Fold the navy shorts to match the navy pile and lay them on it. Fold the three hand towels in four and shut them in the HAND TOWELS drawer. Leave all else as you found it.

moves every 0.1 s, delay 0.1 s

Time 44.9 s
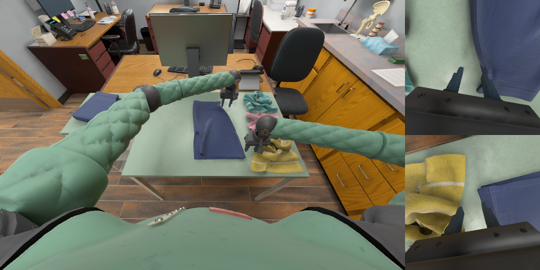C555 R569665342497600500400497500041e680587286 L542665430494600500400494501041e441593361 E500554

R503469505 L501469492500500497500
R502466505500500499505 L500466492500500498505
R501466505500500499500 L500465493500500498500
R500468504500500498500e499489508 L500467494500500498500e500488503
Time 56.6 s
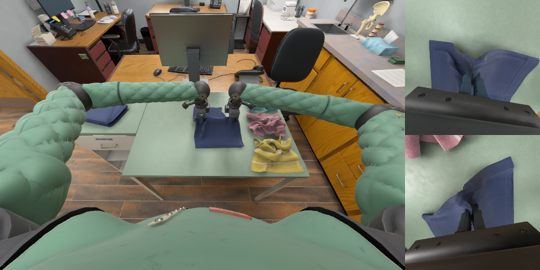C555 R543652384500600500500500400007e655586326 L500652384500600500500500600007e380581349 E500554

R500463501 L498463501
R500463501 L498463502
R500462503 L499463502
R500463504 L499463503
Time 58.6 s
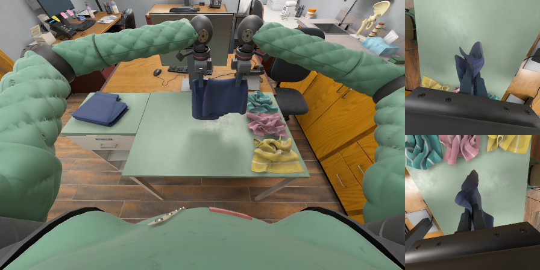C555 R544599393500600500500500400007e653562333 L500599393500600500500500600007e381554353 E500554

hold
hold
hold
hold
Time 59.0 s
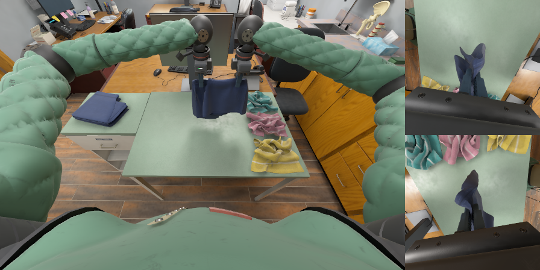C555 R544599393500600500500500400007e653562333 L500599393500600500500500600007e381554353 E500554

hold
B500502500
B500506500
B500512500
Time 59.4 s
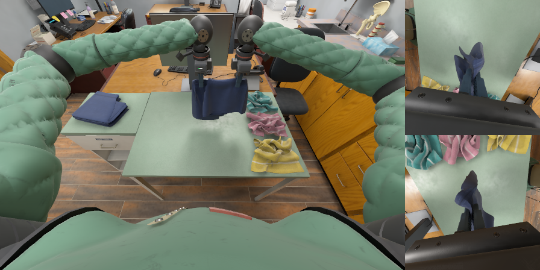C555 R544599393500600500500500400007e653562333 L500599393500600500500500600007e380554353 E500554

B501518499
B501524499
B501529500
B501534500
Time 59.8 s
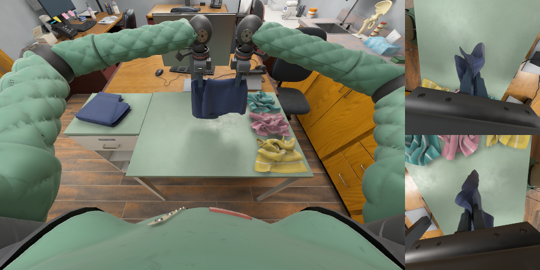C555 R543599393500600500500500400007e652562334 L499599393500600500500500600007e379554353 E500554

B502539499
B502544499
B502548500
B501553500
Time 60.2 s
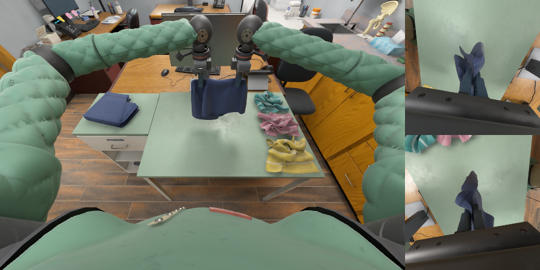C555 R543599393500600500500500400007e653562333 L500599393500600500500500600007e380554353 E500554

B502557499
B502559499
B502564499
B502565499
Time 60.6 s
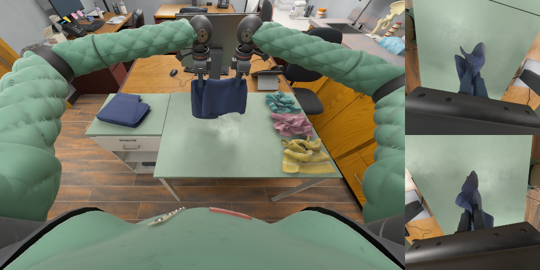C555 R543599393500600500500500400007e652562334 L499599393500600500500500600007e379554353 E500554

B503567499
B503569500
B502569500
B502571499
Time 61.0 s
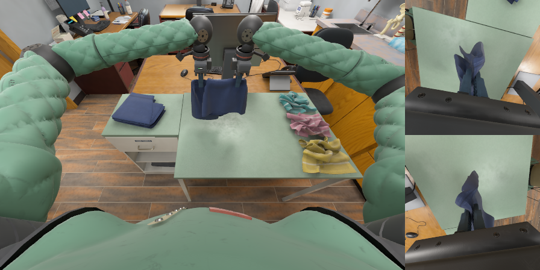C555 R543599393500600500500500400007e653562333 L500599393500600500500500600007e380554353 E500554

B503570499
B503571499
B502570499
B502569499
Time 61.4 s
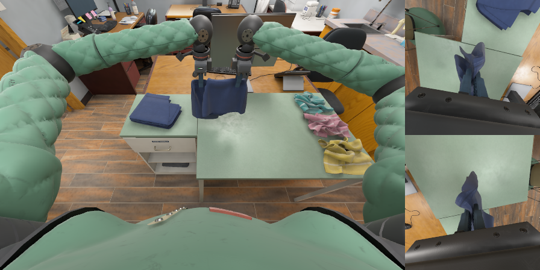C555 R544599393500600500500500400007e653562333 L500599393500600500500500600007e381554354 E500554

B502569499
B502565499
B502564500
B503560499
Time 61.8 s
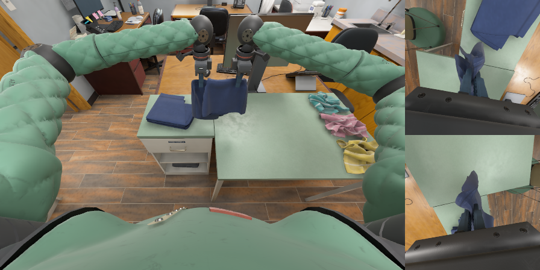C555 R544599393500600500500500400007e653562333 L500599393500600500500500600007e381554353 E500554

B503558499
B502553499
B501549500
B501544500
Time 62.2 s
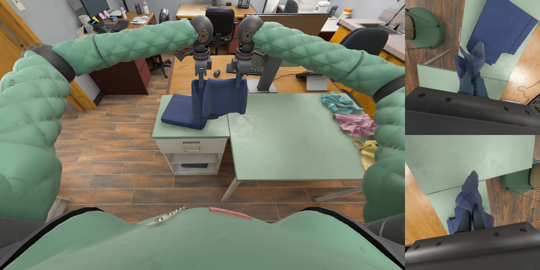C555 R544599393500600500500500400007e654562333 L500599393500600500500500600007e381554353 E500554

B502539500
B502536499
B501530499
B500526499
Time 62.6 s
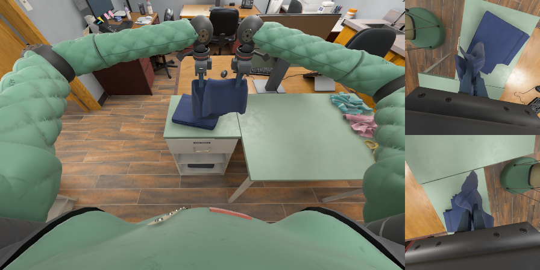C555 R544599393500600500500500400007e654562333 L500599393500600500500500600007e381554354 E500554

B500519500
B501513500
B501508500
hold
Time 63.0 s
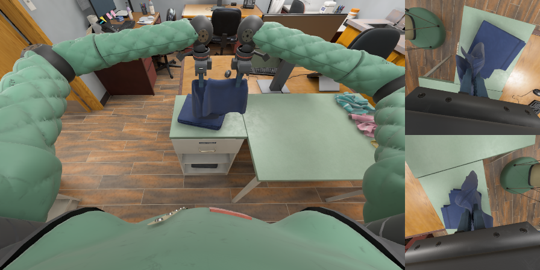C555 R544599393500600500500500400007e654562333 L500599393500600500500500600007e382554354 E500554

hold
hold
hold
hold
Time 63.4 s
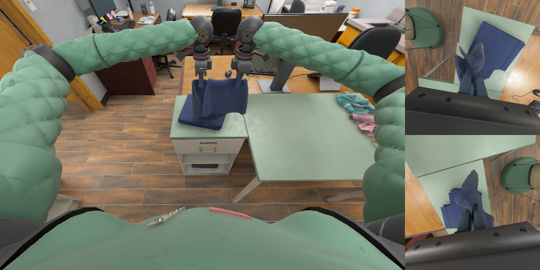C555 R544599393500600500500500400007e653562333 L500599393500600500500500600007e380554353 E500554

hold
L498499499
hold
hold
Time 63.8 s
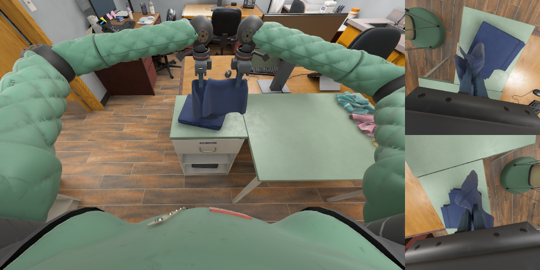C555 R544599393500600500500500400007e653562333 L500599393500600500500500600007e381554353 E500554

hold
hold
hold
hold
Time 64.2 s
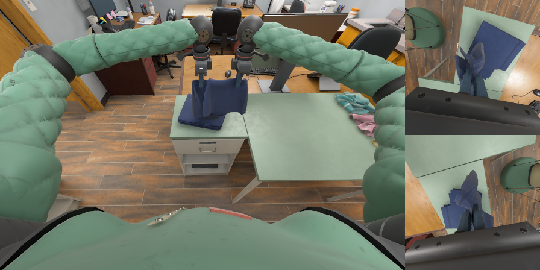C555 R544599393500600500500500400007e653562333 L500599393500600500500500600007e381554353 E500554

hold
hold
hold
hold
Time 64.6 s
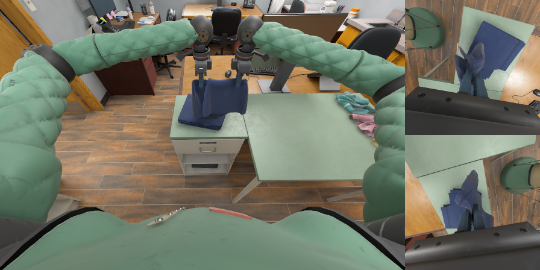C555 R544599393500600500500500400007e653562333 L500599393500600500500500600007e381554353 E500554

hold
hold
hold
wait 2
R498498505500501500500 L498499506500501500500
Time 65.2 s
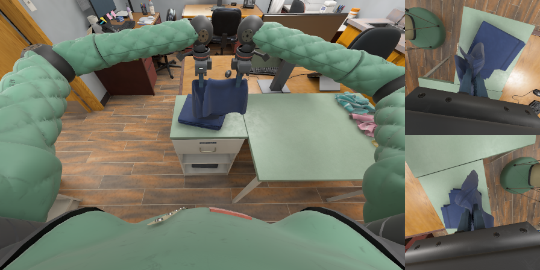C555 R544599393500600500500500400007e653562333 L500599393500600500500500600007e381554353 E500554

R497499512 L497499514
R496499520500502500500 L496499523500502500500
R496499526500503500500 L496499530500503500500
R495499530500503500500 L495499535500503500500
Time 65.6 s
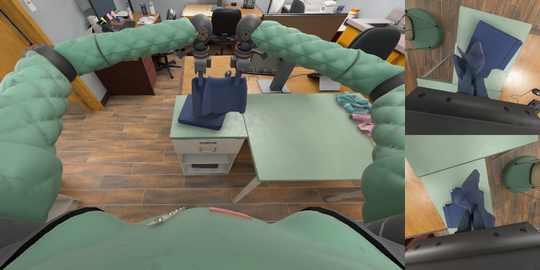C555 R543599398500600500498500400007e651562335 L500599399500600500502500600007e382554354 E500554

R495499533500504499500 L495498538500503500500
R494498533501504499500 L495498538501503500500e516500507
R495498533501504500500 L495498539501504500500e518498508
R495498533501503500500 L495498538501504500500e519500508
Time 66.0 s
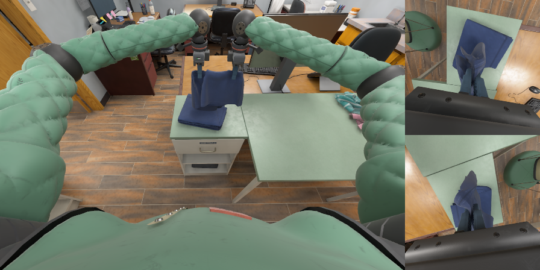C555 R541599411500600499493499400007e644562340 L498599414500600499506501600007e386554356 E500554

R495499533501503500500 L495499538501503500500e520501508
R494497533501504500500 L495497538501503500500
R494498532500504499500 L495498538501504500500
R494498532500504499500 L495498538500504500500
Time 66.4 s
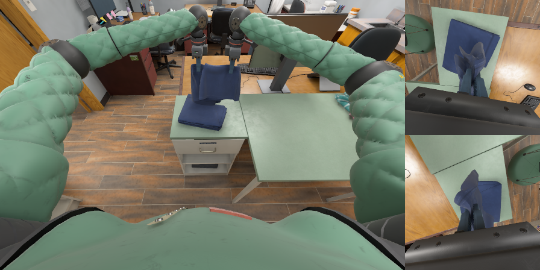C555 R539600426499600500488500401007e637561346 L496600431500600500511500599007e392552358 E500554

R494498533501504500500e472496517 L495498538500503500500
R495497533501503500500e470498517 L496497537501503500500
R495497532501503500500e469498517 L495497537501504500500
R495498532501504500500 L495496538501504500500e537498510
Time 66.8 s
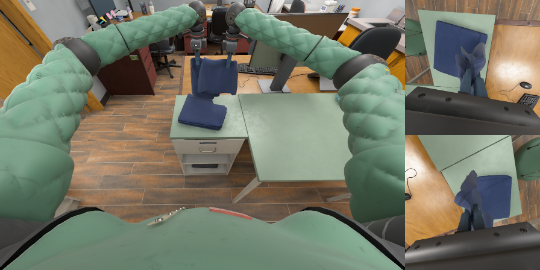C555 R537599440500600499484499401007e628559351 L495600447500600499516501599007e401552361 E500554

R495498532501504500500e465499517 L495498537501503500500e539499510
R495497530501503499500 L496497534501503500500e540497509
R496500525500503499500 L496500529501503500500
R496497519 L496497522
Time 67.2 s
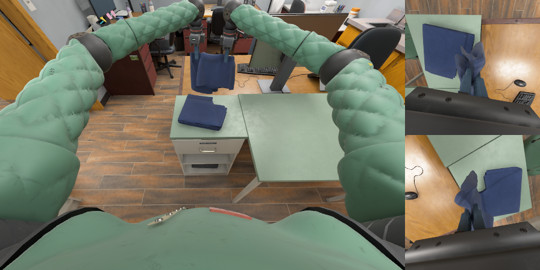C555 R536599453500600500479500402007e617557356 L493599462500600499521501598007e412549364 E500554

R497497512501502500500 L497496515501502500500
R498497505 L498497506
hold
hold
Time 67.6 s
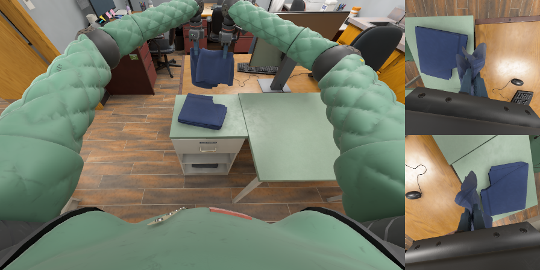C555 R535598459500600500476500403007e612556358 L493598469500600500524500597007e418547365 E500554

hold
hold
R499504498 L499504499
R499510498501500499500 L499510498501500500500
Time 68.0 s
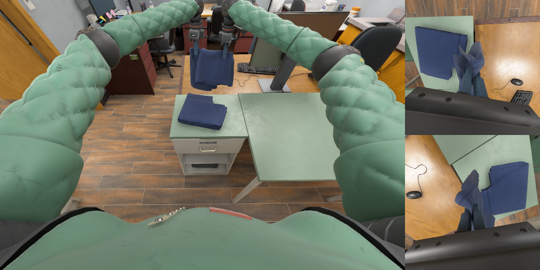C555 R535598460500600500476500403007e612556358 L492598470500600500524500597007e418547365 E500554

R499516496502500499500e493509502 L498516496503500500500e509512500
R499518494503500499500 L497518495503500500500e505513500
R498519491504500499500 L497519492504500499500e499514499
R498518488505500499500 L497519489505500499500
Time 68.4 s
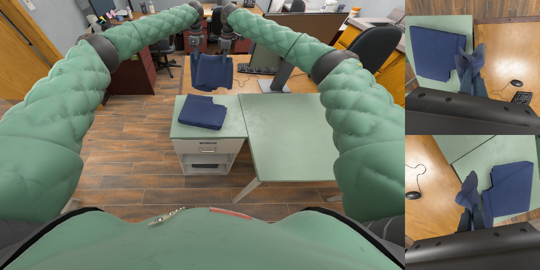C555 R534606458501600503477503403007e614560357 L492606469500600503523497597007e415552364 E500554

R496516485506500498500 L495515486506500499500
R495513481506501498500 L495513482506500498500
R495512478507501498500 L493513478507500498500
R494511477507500498500 L493513477507500498500
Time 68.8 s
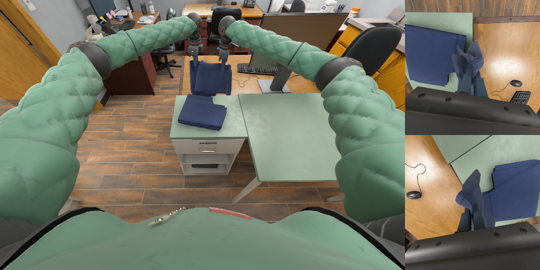C555 R533614453503599511477511403007e619564354 L491613464502599511523489597007e405556362 E500554

R494512478507500498500 L494513477507500498500
R495513479506500498500 L494514479507500498500
R495514480507500498500 L495514480507500498500e484511493
R496514481507500498500 L494514480507500498500
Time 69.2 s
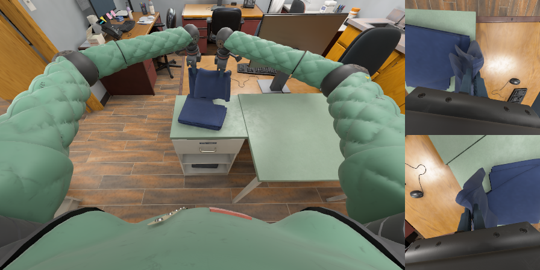C555 R531619445505598520477521405007e625568351 L489620455505598521522479595007e392561358 E500554

R496514480507500498500e504509496 L495513480507501499500
R495514480507500499500e502510497 L495515480507501499500
R495514480507500499500e502510497 L494514480507500498500
R496514480507500498500 L495514480507500498500
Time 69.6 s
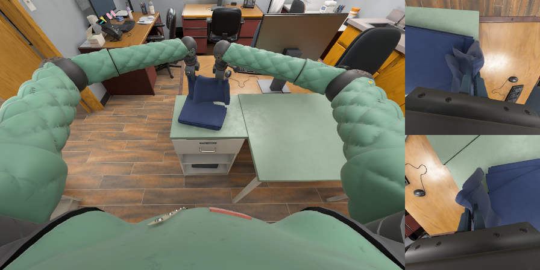C555 R529626437507595530478531408007e630571348 L487626448507595531523469592007e383564353 E500554

R495513481507500498500 L494513481507500498500
R496514480507500498500 L495514481507500498500
R496514480508500498500 L494514480508500498500
R496513480508501498500 L495513480508500498500
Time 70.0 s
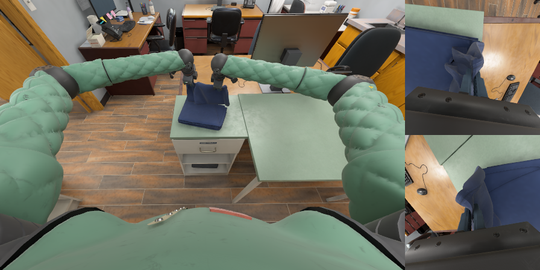C555 R527632429509591540479541411006e633574346 L485632440510591540521459589007e375568348 E500554

R495514479507500498500 L495514479508500498500
R496514480507500497500 L495514480508500499500
R496513481508500498500 L495514481508500499500
R495514480508500498500 L495514481508500498500
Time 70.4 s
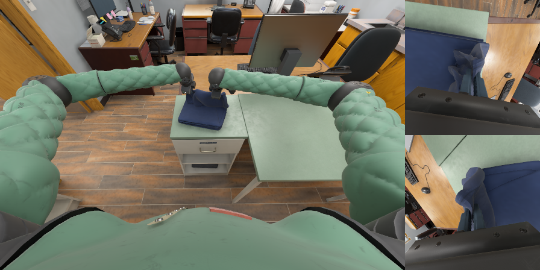C555 R526638422512586549480551416006e635579344 L483638432512586550520449584007e368573343 E500554

R496513481508500498500e496511499 L495513481508500498500
R496513481509500497500e495510500 L495514481509500498500
R496513480509500497500 L495514481509500498500
R496513480509500498500 L495514481510500498500e491517487
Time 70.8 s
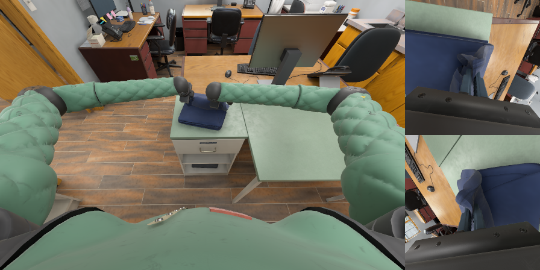C555 R524645414514579559482561423006e635583343 L482645425514579559519439577007e362580337 E500554

R496513481510501498500 L495513481510500498500
R496514480510500497500 L495514480510500498500
R496514480510500497500 L495514480510500497500
R496513481509500497500 L496512481510500497500
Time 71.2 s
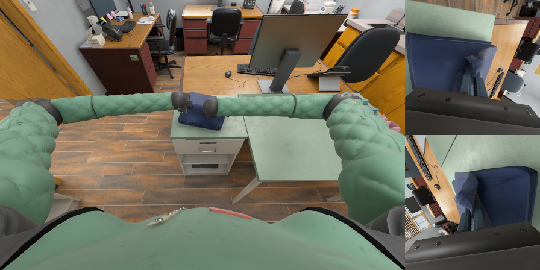C555 R522651407517570570484572432006e634589342 L480651417517570569517429568007e357587331 E500554

R497512482509501498500 L496511482509500498500
R498510484507500498500 L496510485508499499500
R498507488506500499500 L497508488506499499500
R499505491504500499500e494505502 L498505491504500499500
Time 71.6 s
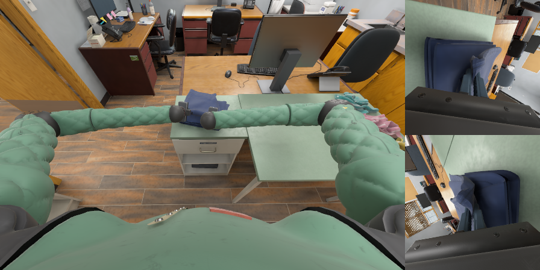C555 R520657400519560577486580441006e632595341 L478657410519560578514420559007e353595324 E500554

hold
L500500498
R501499499
hold
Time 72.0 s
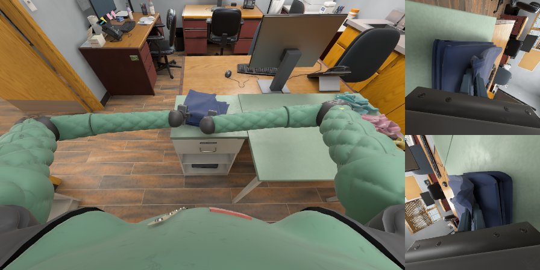C555 R520658398519558580487582444006e631596341 L478658408519558579513418556007e352597322 E500554

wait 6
R501499497 L500499498
R501499495 L500499496
R500499494 L500499494
R500499495501501499500 L500498495
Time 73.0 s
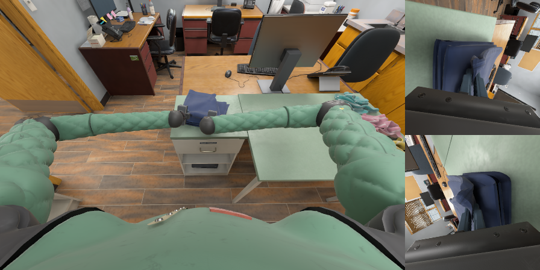C555 R520658397519558579487582444006e631596341 L477658407519558579513418556007e352597321 E500554

R501499496 L500498496501500501500
hold
hold
hold
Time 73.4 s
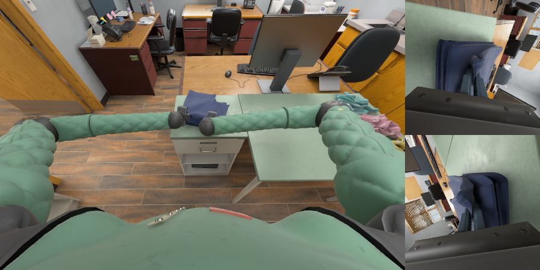C555 R520658396520557580487582444006e630597341 L477658406519557580514418555007e352598321 E500554

hold
R501498499500500500509 L500499500500500500509
L500498500e503498504
R501498499500500501519 L501498499500499499519e503498504
hold
R500498499500500500523 L501498499500500500504
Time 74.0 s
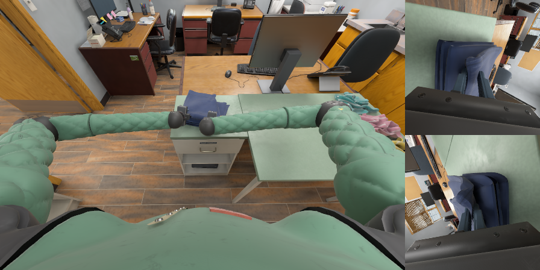C555 R520658396520557579487582444006e631596341 L477658406519557580513418556026e352597321 E500554

R500498499
hold
hold
hold
hold
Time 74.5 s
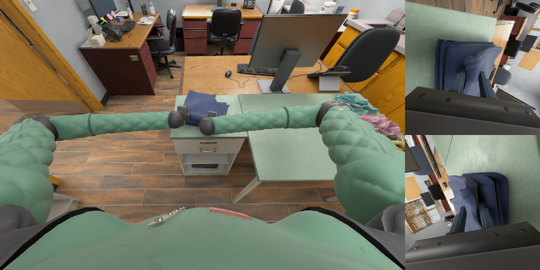C555 R520658396520557579487582444030e631596341 L477658407519557580513418556030e352597321 E500554

R502498499 L502499498
hold
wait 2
R499499494 L500498495
R497499488 L498498489
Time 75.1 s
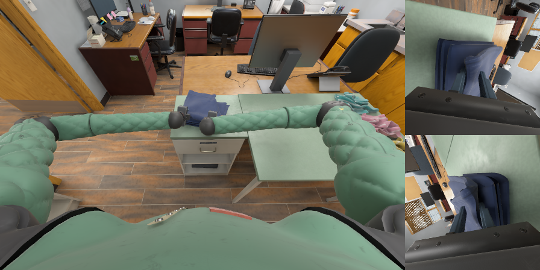C555 R520658396520557579487582444030e631596341 L478658406519557580513418556030e352597321 E500554

R495498482 L496497482
R494496478 L495496478
R494495474e496504501 L494494474
R494493472500500501500e495504501 L494493473
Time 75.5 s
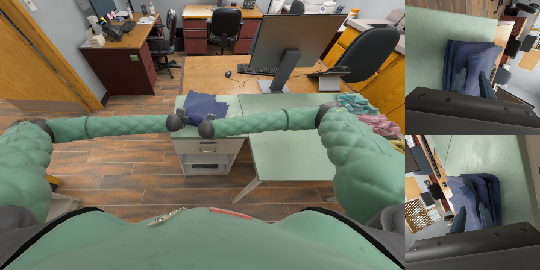C555 R518658390520558579487582444029e630599341 L476657400519557580513418556030e349597318 E500554

R494490473e496503501 L494491474
R496488477499500500503 L495489476499500500503
R499487482497500501500 L495487481496500501500
R502487485494500502505 L494486485494500502505
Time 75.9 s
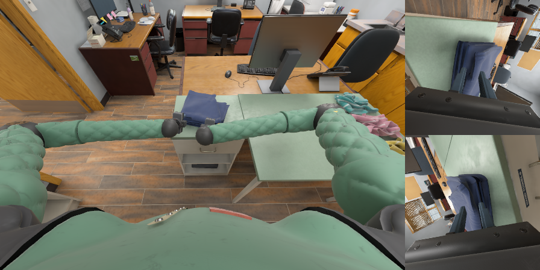C555 R516654379519558579486581444029e629600341 L473654390519558580513418556030e345597314 E500554

R505485487493500502500 L494484488493500502500
R507483488493500502507 L494483487492500502500
R509481488493500502500 L493480488492500502500e494480503
R511479489492500502510 L493478489493500502504e494478504
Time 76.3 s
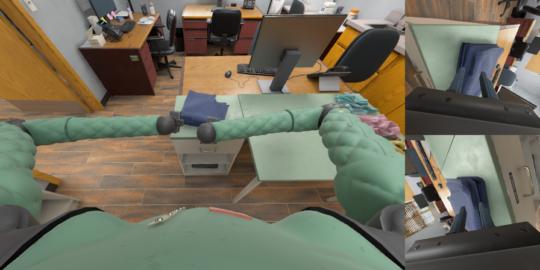C555 R517648374517566574484576436029e632598340 L470649384518566573515425564035e341591313 E500554

R513477490492500502500 L493477490493500502500
R515475492493500501500e518482496 L494476491492500502503
R518474493493500501500 L493473493492500502500
R520472494493500502504 L493471493492500502500
